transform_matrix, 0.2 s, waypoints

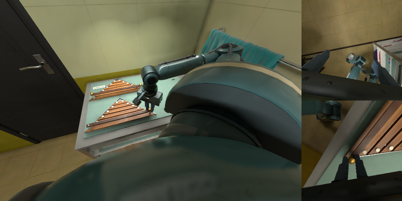R 287 -312 72, 0 0 -100, 97 25 0, 18. L 302 435 237, 1 0 -100, 52 -85 0, 110. Base. Head -51 48. Camera 79 -61 503, 42 -52 -75, -78 -63 0
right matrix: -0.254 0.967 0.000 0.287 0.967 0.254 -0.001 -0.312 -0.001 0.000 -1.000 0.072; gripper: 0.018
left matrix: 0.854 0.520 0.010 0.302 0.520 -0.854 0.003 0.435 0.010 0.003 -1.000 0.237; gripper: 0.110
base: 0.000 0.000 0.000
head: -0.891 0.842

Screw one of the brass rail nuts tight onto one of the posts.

right matrix: -0.255 0.967 0.000 0.288 0.967 0.255 -0.001 -0.313 -0.001 0.000 -1.000 0.072; gripper: 0.033
